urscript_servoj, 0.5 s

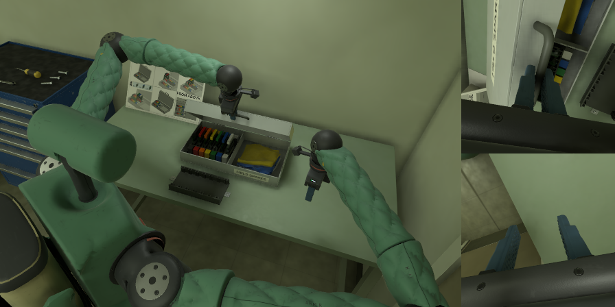R joints 110 62 -98 122 -77 93 132, 636 -294 1033, 0 0 -100, 96 29 0, 50. L joints 114 40 -94 119 92 -95 13, 677 109 1112, 31 15 -94, -85 -40 -34, 10. Torso joints 565. Base. Camera -61 -563 1835, 54 50 -68, 70 -71 3
servoj([1.9158, 1.0816, -1.7042, 2.1206, -1.3492, 1.6311, 2.3092]) # right
rq_move(139) # right
servoj([1.9914, 0.7000, -1.6448, 2.0841, 1.5994, -1.6659, 0.2238]) # left
rq_move(232) # left
set_torso([0.565])
set_base([0.000, 0.000, 0.0000])

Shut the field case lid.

servoj([1.9785, 0.6884, -1.6565, 2.1528, 1.5519, -1.6592, 0.2980]) # left
rq_move(236) # left
